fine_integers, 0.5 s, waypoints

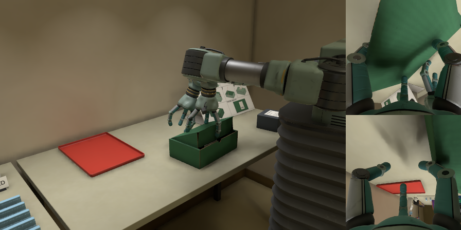R 700 -18 869, 27 29 -92, -48 87 13, 68, tips 0 -40 146, 39 23 147, -35 20 147. L 550 -4 894, 11 -1 -99, 57 82 6, 124, tips 0 74 147, 57 -32 148, -63 -33 147. Base. Camera -100 970 1367, 61 -72 -33, -77 -64 -3
69998,-1816,86858,-6617,27028,3074,6770,0,-3998,14648,3925,2292,14708,-3482,1992,14675,55048,-449,89385,9080,28945,396,12439,0,7385,14687,5665,-3249,14842,-6350,-3270,14740,0,0,0

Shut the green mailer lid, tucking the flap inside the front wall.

69881,-1731,86572,-6632,27021,3075,6940,0,-3984,14647,4061,2316,14653,-3502,2053,14667,52829,-105,93063,9249,29616,160,12421,0,7228,14700,5989,-3431,14774,-6126,-3519,14802,-12,-6,-3
